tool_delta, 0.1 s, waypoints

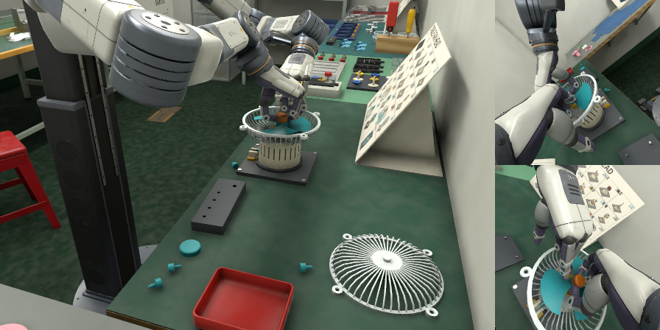R 80 351 840, 0 100 1, 99 0 13, 10, tips 17 27 107, 18 60 108, 7 44 63, -10 41 57, -22 41 52. L 88 350 913, -9 97 -24, 36 26 90, 60, tips 15 6 125, 15 -95 127, 6 -43 74, -10 -41 66, -21 -39 60. Base. Camera 459, 0 48 88, 100 0 0

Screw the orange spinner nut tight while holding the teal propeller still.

R500501501500500493490t500503498i501494498m500501499r500501499l500501499 L499501501500500499499t500500500i500496498m501499501r500500499l500500500 B500500500
